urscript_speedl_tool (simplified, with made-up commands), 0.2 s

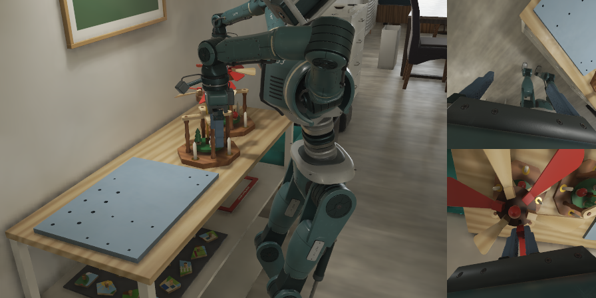R -40 545 2069, -8 100 2, -5 2 -100, 14. L -29 455 1068, 0 100 0, -12 0 99, 110. Base. Camera 1613, -1 42 91, 100 3 0

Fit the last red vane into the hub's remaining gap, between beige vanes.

right: speedl(in_tool([0.019, -0.004, -0.002, 0.00, 0.00, 0.00]), a=5)
right: rq_move(255)
left: speedl(in_tool([0.000, 0.000, 0.000, 0.00, 0.00, 0.00]), a=5)
left: rq_move(0)
set_base([0.000, 0.000, 0.00])
